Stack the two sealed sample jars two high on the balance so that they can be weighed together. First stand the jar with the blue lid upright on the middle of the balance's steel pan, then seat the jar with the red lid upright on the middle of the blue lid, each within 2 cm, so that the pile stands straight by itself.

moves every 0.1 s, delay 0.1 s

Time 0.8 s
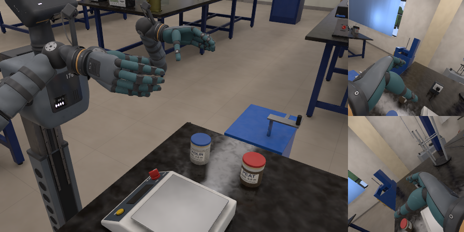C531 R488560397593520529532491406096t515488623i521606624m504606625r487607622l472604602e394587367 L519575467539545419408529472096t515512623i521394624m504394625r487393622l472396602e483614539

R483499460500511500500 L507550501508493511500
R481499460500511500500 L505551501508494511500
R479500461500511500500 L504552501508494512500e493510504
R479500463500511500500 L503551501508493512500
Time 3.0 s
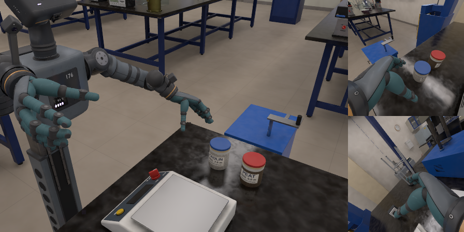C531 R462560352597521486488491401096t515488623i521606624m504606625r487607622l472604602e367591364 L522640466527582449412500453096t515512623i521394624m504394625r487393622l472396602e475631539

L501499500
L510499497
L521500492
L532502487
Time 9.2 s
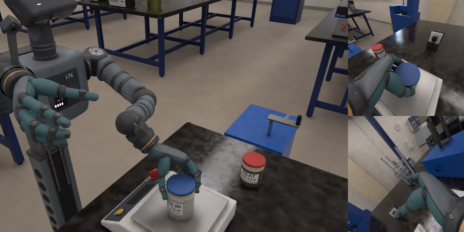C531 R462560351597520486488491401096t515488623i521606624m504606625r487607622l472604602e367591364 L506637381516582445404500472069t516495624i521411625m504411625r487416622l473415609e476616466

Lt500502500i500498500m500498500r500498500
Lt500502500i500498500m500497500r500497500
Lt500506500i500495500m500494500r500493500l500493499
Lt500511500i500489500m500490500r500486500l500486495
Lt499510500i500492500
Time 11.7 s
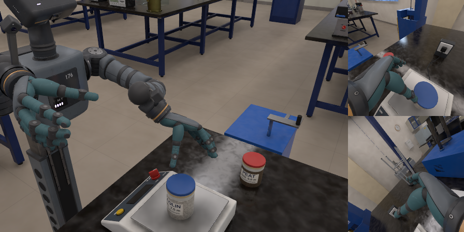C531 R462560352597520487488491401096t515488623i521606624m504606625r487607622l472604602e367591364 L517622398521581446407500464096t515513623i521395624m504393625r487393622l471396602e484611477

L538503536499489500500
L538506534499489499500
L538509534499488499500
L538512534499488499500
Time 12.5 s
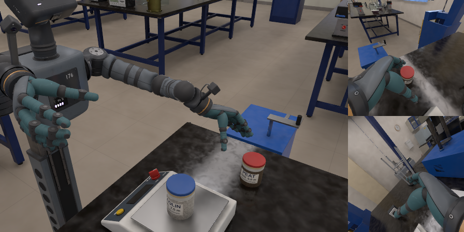C531 R462560351597520486488491401096t515488623i521606624m504606625r487607622l472604602e367591364 L554631429540579454425500434096t515512623i521395624m504393625r487393622l471396602e490615494

L520524521500494499500
L513518514500497500500
L505510508500498500500
hold
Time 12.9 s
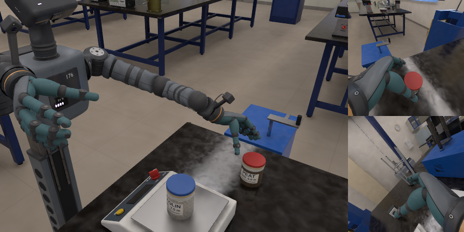C531 R462560351597521486488491401096t515488623i521606624m504606625r487607622l472604602e367591364 L562640436543579457429500429096t515512623i521395624m504393625r487393622l471396602e489617496

L499500501
hold
hold
hold
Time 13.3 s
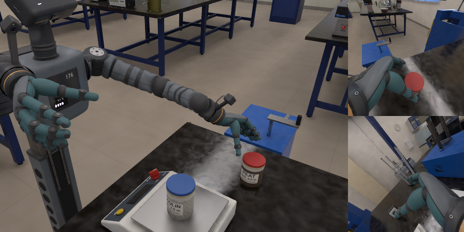C531 R462560351597521486488491401096t515488623i521606624m504606625r487607622l472604602e367591364 L562641437544579457430500428096t515512623i521395624m504393625r487393622l471396602e489618496

L498499501
L500503499
L502512497
L505521495
L507528493
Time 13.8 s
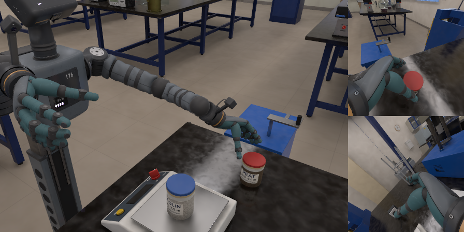C531 R462560351597520486488491401096t515488623i521606624m504606625r487607622l472604602e367591364 L563645435544579457430500428096t515512623i521395624m504393625r487393622l471396602e489618495

L507528493
L506522494
L504516496
L502512498
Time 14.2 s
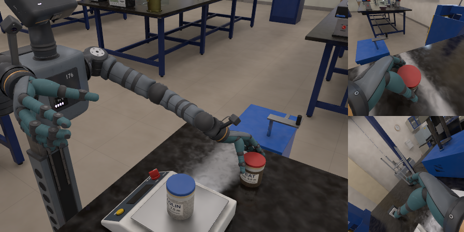C531 R462560351597521486488491401096t515488623i521606624m504606625r487607622l472604602e367591364 L567657431544579457430500428096t515512623i521395624m504393625r487393622l471396602e486621487

L501507500
hold
L499500502
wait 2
Lt500491502i500509501m500506500r501506500l501504502
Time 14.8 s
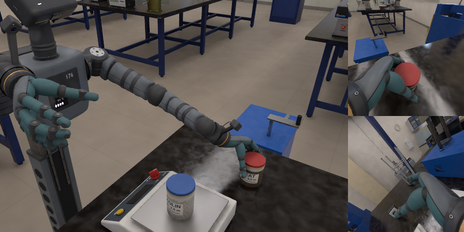C531 R462560351597520486488491401096t515488623i521606624m504606625r487607622l472604602e367591364 L568659431544579457430500428096t515512623i521395624m504393625r487393622l471396602e485621486

Lt500486502i500514501m500511500r501512500l501508504
Lt500486501i500514500m500512500l501508504
Lt500502500i500511500m500512500r500510499
Li500499501m500512500r500511500l500506503
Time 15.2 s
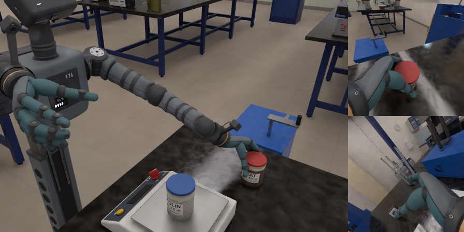C531 R462560351597520486488491401096t515488623i521606624m504606625r487607622l472604602e367591364 L567659431544579457430500428084t515504623i521406625m504404625r488404622l472403606e485621486

Lt500499502i500503501m500499500r500506500l500506502
Lt500491502i500505500m500498500
Lt500483503i500510500m500499500
Lt500484502i500509500m500503500
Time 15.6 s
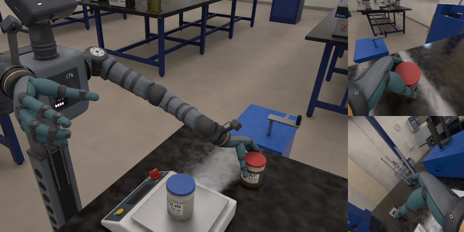C531 R462560351597521487488491401096t515488623i521606624m504606625r487607622l472604602e367591364 L568659431544579457430500428075t515499626i521412626m504407626r488412622l473410609e485621486

Li500508500m500504500r500501500l500501501
L499496502t501493500i500510500
L499489501t501493500i500510500m500503500r500502500l500502501
L499478501i500510500
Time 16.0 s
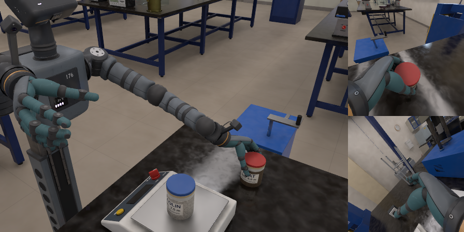C531 R462560351597521486488491401096t515488623i521606624m504606625r487607622l472604602e367591364 L568658431544579458430500428069t514495627i521413626m504410626r488413622l472411609e486621486

L499467502t502490500r500502500l500502500
L498460503e506483502
L498458502e506479500
L498462502t503489500i500510499m500502499r500501500
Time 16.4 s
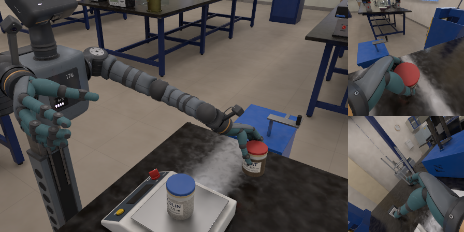C531 R462560352597521487488491401096t515488623i521606624m504606625r487607622l472604602e366591364 L568642431544579457430500428068t514495626i521413626m504411626r488414622l473413609e488614488

L498471502l500501500
L498481501
Lt503487500i500510500m500503500r499502500l500502500
L499497501
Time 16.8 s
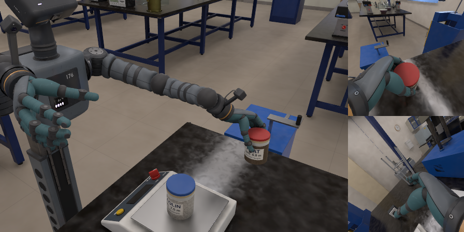C531 R462560351597520486488491401096t515488623i521606624m504606625r487607622l472604602e367591364 L568634431544579457430500428068t515496626i521414625m504411625r488415622l473414609e489611487

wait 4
L498499502
hold
Lt501487500i500511500
L498498502
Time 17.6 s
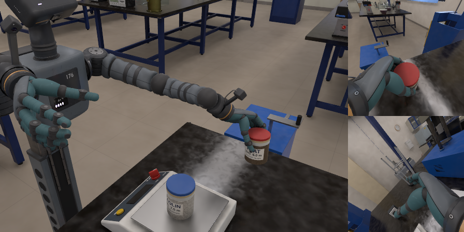C531 R462560351597521487488491401096t515488623i521606624m504606625r487607622l472604602e367591364 L568634431544579457430500428068t515495626i521414626m504411625r487417622l473415609e489611487

hold
L497497501
L491492496500502500500
L483484489500504500500
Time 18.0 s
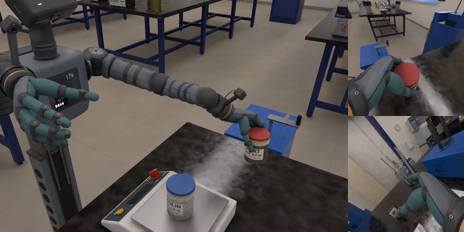C531 R462560351597521486488491401096t515488623i521606624m504606625r487607622l472604602e366591364 L567634431544579457430500428068t514496626i521414626m504411625r487417622l473415609e489611487

L475477483500506500500
L469473477499509500500
L466473474499511500500
L465474474500513500500t503487500
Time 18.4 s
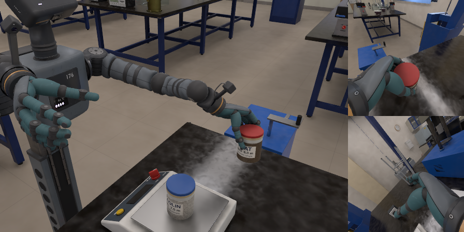C531 R462560351597520486488491401096t515488623i521606624m504606625r487607622l472604602e366591364 L556624421539579452422500437068t514496626i521414626m504411625r487417622l473415609e489609486

L464475473500514500500e499490492
L464477472500515500500
L463479472500515500500
L462481471500515501500
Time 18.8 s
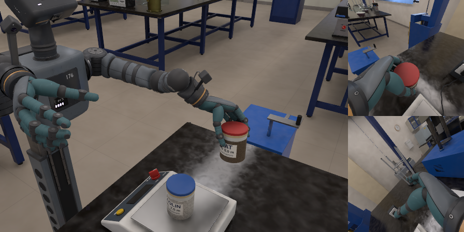C531 R462560351597521486488491401096t515488623i521606624m504606625r487607622l472604602e367591364 L539614408528579445411501455068t515496625i521414626m504412625r487417622l473415609e488606482

L462483471500515500500
L462486471500514500500
L464488472499512500500e492493483
L466491473499510500500e492491484
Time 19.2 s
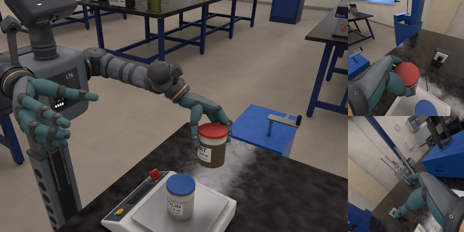C531 R462560351597520486488491401096t515488623i521606624m504606625r487607622l472604602e367591364 L524608396517579441404501473068t515496625i521414626m504412625r487417622l473415609e486604477

L469496477500508500500e491495484
Re499498500 L473500480500507500500
L478505484500505500500
L484510489
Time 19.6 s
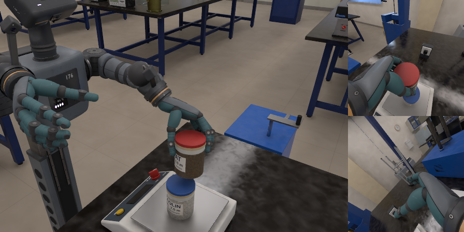C531 R462560351597520487488491401096t515488623i521606624m504606625r487607622l472604602e366591364 L510606384509579439401501486068t515496625i521414626m504412625r487417622l473415609e482602470

L491514495499501501500
L496514500
L499510503
L499506502t502490500i500508499r500501500
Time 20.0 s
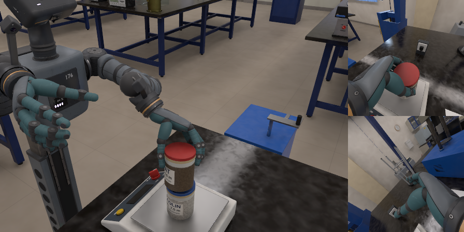C531 R462560351597520486488491401096t515488623i521606624m504606625r487607622l472604602e366590364 L505613380507579439401500489068t515496625i521414626m504412625r487417622l473415609e480605468

L499503502t501496500i500503500m500501500
L499501502t500501500i500499500m500499500r500499500
Li500498500m500498500r500498500l500498500
Lt500501500i500498500m500497500r500497500l500497500
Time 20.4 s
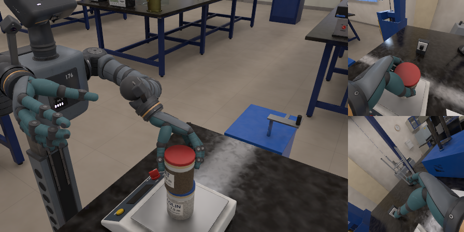C531 R462560351597520487488491401096t515488623i521606624m504606625r487607622l472604602e366590364 L505614380507579439401500489071t515498625i521413626m504411625r487417622l473415609e480607468

Lt500502500i500497500m500497500r500497500l501499500
Lt500506500i500493500m500493500r500492500l501497500
Lt500510499i500489500m500490500r500486500l500490497
Li500490500r500487500l500489496
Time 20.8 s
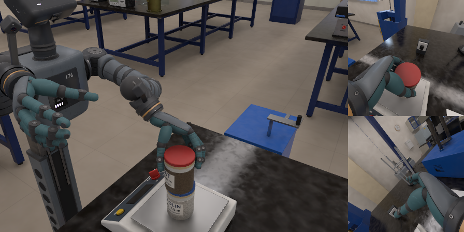C531 R462560351597520486488491401096t515488623i521606624m504606625r487607622l472604602e366590364 L505614380507579439401500489077t515500625i521409626m504407625r487412622l473412609e480607468

Lt500503499r500491500l499490496
hold
hold
hold
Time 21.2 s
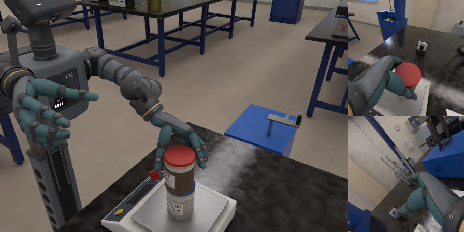C531 R462560351597521487488491401096t515488623i521606624m504606625r487607622l472604602e366590364 L505615380507579439401500489093t515507624i521399626m504399625r487399622l472400605e480607468

hold
hold
L500500502
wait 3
L499488507t500505499i500495499m500495500r501495499l500496498
L498475513l500495497
L497465522l500496498
